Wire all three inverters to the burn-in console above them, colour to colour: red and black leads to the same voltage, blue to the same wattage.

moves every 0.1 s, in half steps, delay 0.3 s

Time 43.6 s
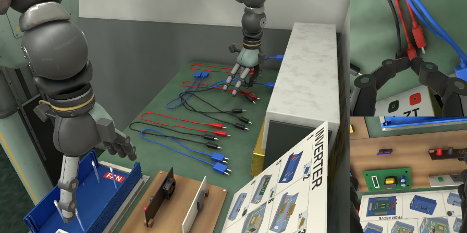C535 R457587333499600500541500591126t500425645i523574647m500574647r477574647e394492306 L556625480502600501580498560000t500511645i523399630m500495646r477399630e501524522

Lt500477487i500503503m500533478r500506505
Lt500484492i500506505m500523487
Lt500491495i500506505m500515492r500506505
L493498495504506499500t500495496i500503502m500510494r500502502
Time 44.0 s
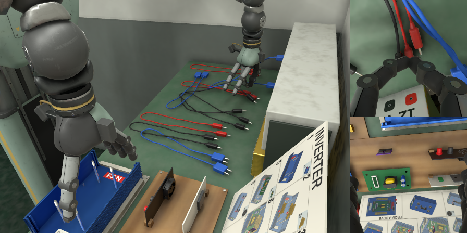C535 R458587333499600500541500591126t500425645i523574647m500574647r477574647e394492306 L557625480502600501580498560000t500508645i523399630m500496647r477399631e501524522

L490500485510516497500t500504499i500498498m500497498r500497498
L487502478514522496500t500513500i500494495m500485500r500494495
L485500478516522496500t500514500m500483501r500494495
L485500480514522496500
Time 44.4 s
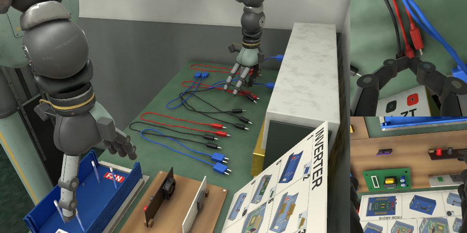C535 R458587333499600500541501591126t500425645i523574647m500574647r477574647e394492306 L556625479503600504583496556000t500509644i523404634m500495646r477403634e502524520

L485502482514522496500i500498499
L490500487510514497500t500502500m500498500
hold
hold
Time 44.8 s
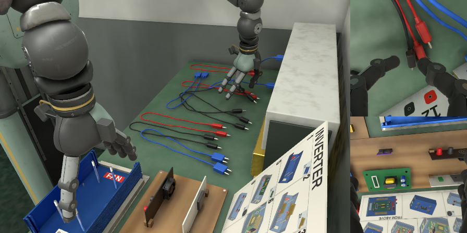C535 R457587333499600500541500591126t500425645i523574647m500574647r477574647e394492306 L553626474507599514591488540025t500522644i523398629m500480647r477398629e504523514

Lm500501500
hold
Lt500499501
L496500501m500501500
L496500503
Lt500499500
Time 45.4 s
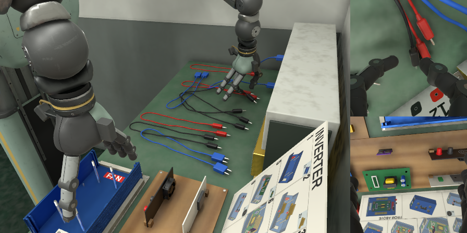C535 R458587333499600500541500591126t500425645i523574647m500574647r477574647e394492306 L553626473508599515592487538025t500522644i523397629m500480647r477397629e504523513

L496498503
hold
hold
L506500501496488503500
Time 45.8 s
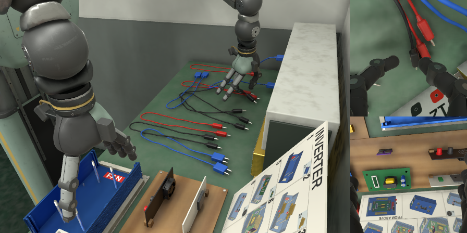C535 R458587333499600500541500591126t500425645i523574647m500574647r477574647e394492306 L552626474508599515592487538024t500522645i523397629m500481647r477397629e504523514

L512502502491476507500
L512506502489472508500
L510510503491476505500
L506514501494486503500
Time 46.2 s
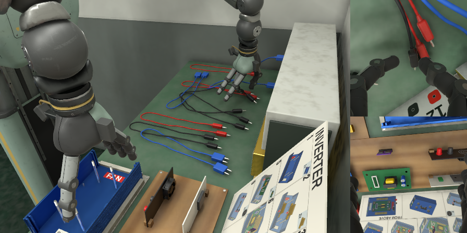C535 R457587333499600500541500591126t500425645i523574647m500574647r477574647e394492306 L554626474504599512588490546024t500522645i523397629m500481647r477397629e504524513

L500518500498494502500
L493516497498492502500
L489510492497488505500
L484504488493482505500
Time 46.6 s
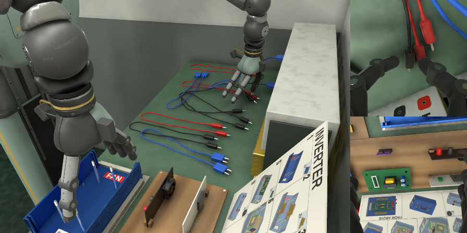C535 R458587333499600500541500591126t500425645i523574647m500574647r477574647e394492306 L556630474500600508582495557024t500522645i523397629m500481647r477397629e504527511

L482502486491478507500
L484502490493482507500
L489504493497488505500
L492504497498494502500
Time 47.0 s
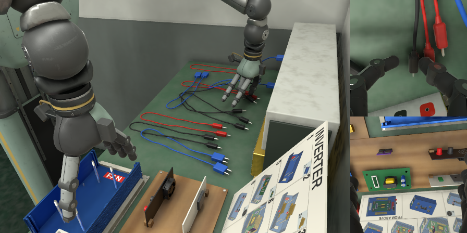C535 R458587333499600500541500591126t500425645i523574647m500574647r477574647e394492306 L553632471495600504574501567024t500522645i523397629m500481647r477397629e504529511

hold
hold
hold
L499498504491500491500
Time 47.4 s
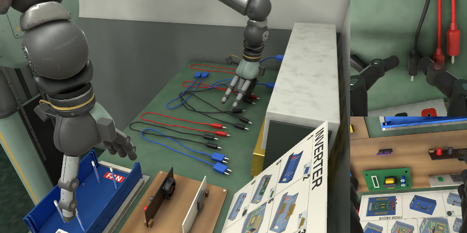C535 R458587333499600500541500591126t500425645i523574647m500574647r477574647e394492306 L552633470492600502570504571024t500522645i523397629m500481647r477397629e504530511

L499500506479502481500
L497500510475502477500
L497498508472500476500
L497500507472500476500
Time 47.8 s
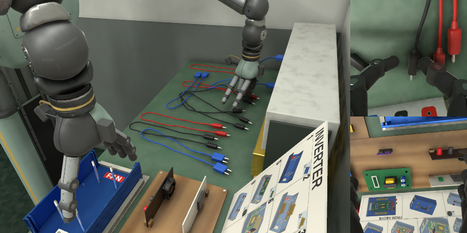C535 R458587333499600500541500591126t500425645i523574647m500574647r477574647e394492306 L552633471499600494571505570024t500522645i523397629m500481647r477397629e501530520

L499502504475502477500
L499508504482502484500
L499512504489500493500
L498510502495500497500
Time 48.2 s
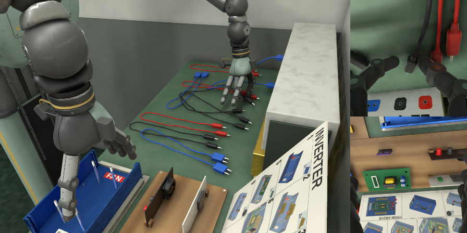C535 R457587333499600500541500591126t500425645i523574647m500574647r477574647e394492306 L552633472516596475573506569024t500522645i523397629m500481647r477397629e493532538

hold
hold
L500498498505508505500
L501498496512516510500e530490455
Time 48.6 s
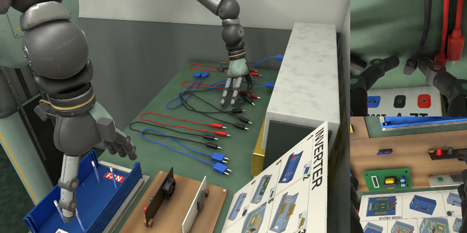C535 R458587333499600500541500591126t500425645i523574647m500574647r477574647e394492306 L552635472519594471573506568023t500521645i523397629m500481647r477397629e491533541

L503496495514518512500
L503496495514518512500
L503494495514518512500
L501494496512516510500
